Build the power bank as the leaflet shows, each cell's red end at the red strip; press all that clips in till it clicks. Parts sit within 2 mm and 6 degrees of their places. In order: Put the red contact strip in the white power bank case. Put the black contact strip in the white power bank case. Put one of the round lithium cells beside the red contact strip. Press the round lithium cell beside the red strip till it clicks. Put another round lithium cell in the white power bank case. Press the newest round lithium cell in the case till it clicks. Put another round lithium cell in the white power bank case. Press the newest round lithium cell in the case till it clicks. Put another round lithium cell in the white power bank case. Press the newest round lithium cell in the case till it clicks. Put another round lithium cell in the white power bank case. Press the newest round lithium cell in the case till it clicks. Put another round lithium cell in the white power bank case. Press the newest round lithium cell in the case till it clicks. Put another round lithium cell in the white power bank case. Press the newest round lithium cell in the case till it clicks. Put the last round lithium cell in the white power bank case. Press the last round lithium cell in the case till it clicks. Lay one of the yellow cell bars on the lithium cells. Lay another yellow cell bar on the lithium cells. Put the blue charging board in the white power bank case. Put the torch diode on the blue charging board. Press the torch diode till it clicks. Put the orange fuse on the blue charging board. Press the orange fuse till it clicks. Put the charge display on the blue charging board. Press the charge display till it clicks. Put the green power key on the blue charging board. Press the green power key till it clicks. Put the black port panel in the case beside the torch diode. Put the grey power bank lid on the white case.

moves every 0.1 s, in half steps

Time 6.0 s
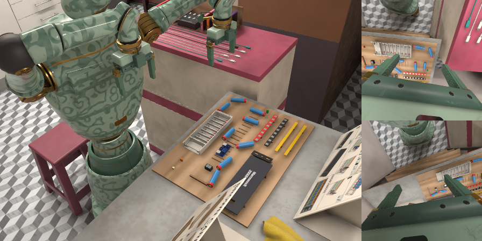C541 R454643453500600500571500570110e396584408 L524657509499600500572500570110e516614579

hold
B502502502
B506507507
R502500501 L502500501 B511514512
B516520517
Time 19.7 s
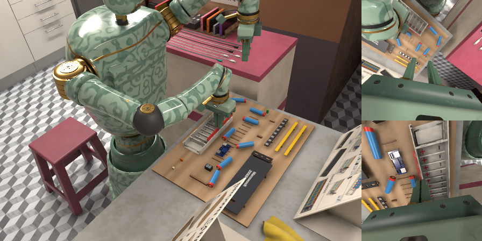C541 R518702463500600500421500561002e464645414 L542644486500600500527500596029e538592558

hold
hold
hold
R497502503
R492506504
R492506504501502498500
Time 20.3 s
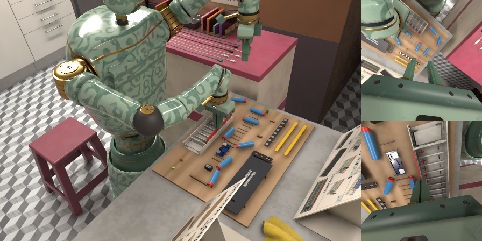C541 R517703463500600500421500562002e463645414 L542644486500600500527500596029e538592558

R493506502
R496508501502500501500
R498508499
R500506500
R500506500
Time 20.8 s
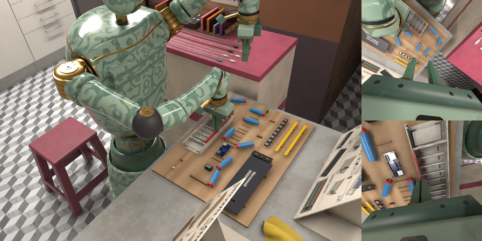C541 R516705463500600501422500562002e463647413 L542644486500600500527500596029e538592558

R498504499
R499502497
R499504497
R500506500498500499500
R500508500497500501500
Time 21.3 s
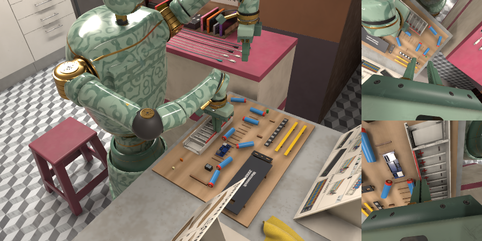C541 R516707463500600500422500562002e463648413 L542644486500600500527500596029e538592558

R499508502497500503500
hold
hold
R500498500500500500510
R500498500500500500506
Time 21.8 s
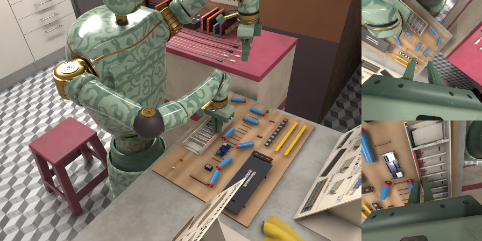C541 R516708463499600499422500562009e463648414 L542644486500600500527500596029e538592558

hold
R499492502
R499480502
R498472499
R497470501
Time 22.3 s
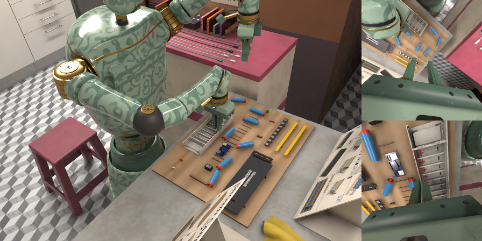C541 R516704463499600499422500562006e464646414 L542644486500600500527500596029e538592558

R499478502
R499490502
hold
hold
R493480489 L503490497500508500500
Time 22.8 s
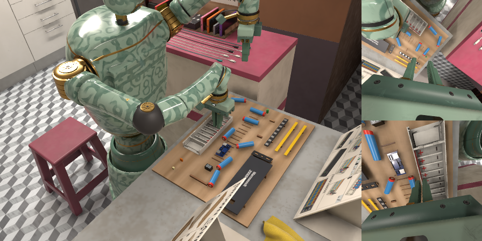C541 R516701463499600499422500562006e464644414 L542644486500600500528500596029e538592558

R484460478 L510484495502522501500
R467454452 L523488486502544501500
R452458426 L537496476500568500500
R443468410500500500500e429486427 L545500470500582500500
R440478405 L549500472501586498500
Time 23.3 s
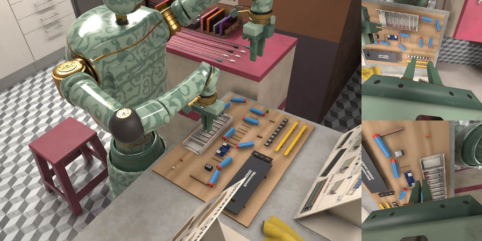C541 R505690445500600499422501562006e452637400 L552642481499600500575501566029e542598552

R438482405 L548498473499588497500
R438482405 L548500473500588500500
R438482405500500500500 L551500472501590498500
R438482405 L550502470499590497500
R441482410 L549510472499588497500
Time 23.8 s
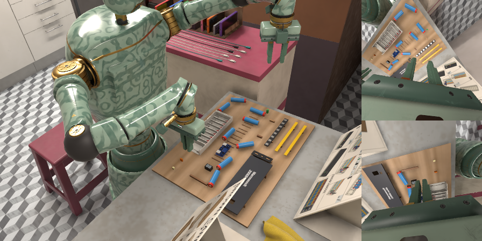C541 R488685418501600499422501562006e427635384 L566642473499600500599501486029e545608540

R446484418e420504474 L548524473501584498500
R464488442 L541552477501572498500
R479494466 L531576481499556497500
R492498487500500500500 L519584492499532497500
L507586498499512497500
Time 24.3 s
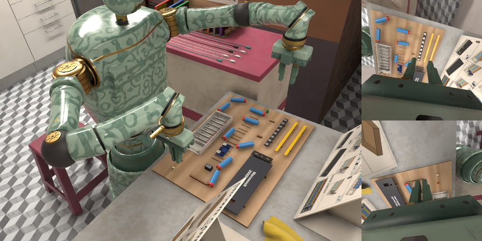C541 R481684407501600499421501562006e414636381 L575660468499600500579501439029e548624531

L501586498
L498588499
L500586500e504564508
R499498502 L500586500
L498586499
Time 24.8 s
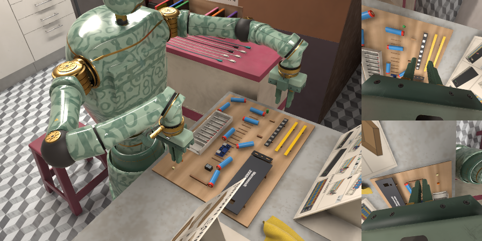C541 R481683407501600499421501562006e414636381 L575685468500600500579500438029e549641534

L499586502
L500584500
L498578499
L498556499
L499532502
